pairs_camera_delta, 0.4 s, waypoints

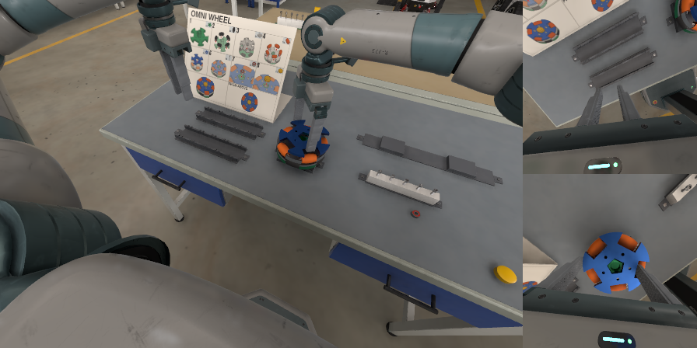R 124 -125 627, 1 60 80, 17 79 -59, 121. L -217 -229 599, 0 60 80, 71 56 -42, 35. Base. Camera 524, 0 -60 -80

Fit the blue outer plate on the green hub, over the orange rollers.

R: position x=-4 y=+1 z=+0 rotation rx=-0.1 ry=+0.1 rz=+0.2 grip=-10 | L: position x=+0 y=+0 z=+0 | base forward=+0 left=+0 turn_left=+0.0
